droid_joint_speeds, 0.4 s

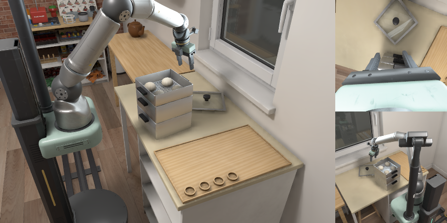R joints 28 33 51 96 -30 51 7, 603 98 265, 21 10 -97, 41 -91 0, 64. Torso joints 494. Base. Camera 52 -1066 837, 30 78 -55, 93 -37 -1

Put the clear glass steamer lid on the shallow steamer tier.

[-0.51, 0.64, -0.28, -0.89, -0.23, 0.32, 0.19, 0.42, 0.000, 0.000, 0.000, 0.000]
